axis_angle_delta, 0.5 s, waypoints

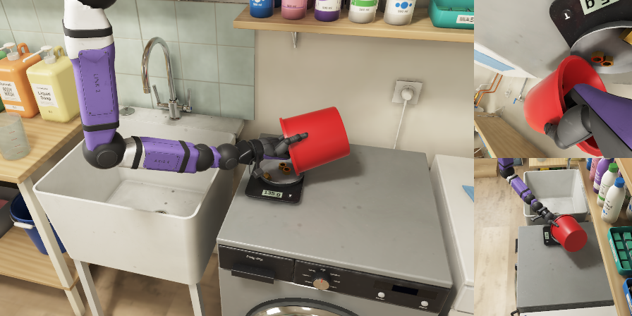R 400 280 1040, 77 32 54, 29 59 -76, 0, tips 16 41 121, 21 54 121, 4 51 123, -13 49 119, -27 51 106. Camera 476 -692 1651, -23 78 -58, 96 26 -2

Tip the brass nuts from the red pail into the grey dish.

position: -0.4 -0.1 -0.1; rotation: 0.48 -0.88 0.00 1.4; gripper: 0.0; thumb: -0.2 3.0 -1.8; index: 0.0 -0.7 -0.2; middle: 0.2 -2.3 -1.5; ring: 0.1 -0.3 -0.2; little: 0.0 0.0 0.0
